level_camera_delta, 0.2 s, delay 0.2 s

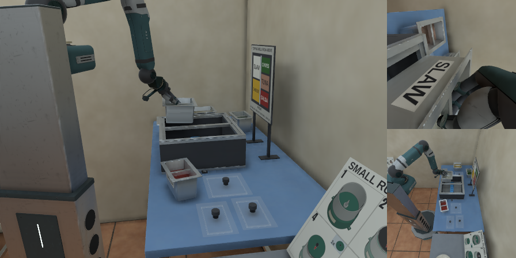R -86 313 1402, 69 72 6, -11 2 99, 6, tips 15 35 124, 24 56 126, 7 56 126. Base. Camera 1326, -1 30 95, 100 4 0

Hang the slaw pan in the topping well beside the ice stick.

R497553501500500500494t498524490i496485494m498488494 B500500500
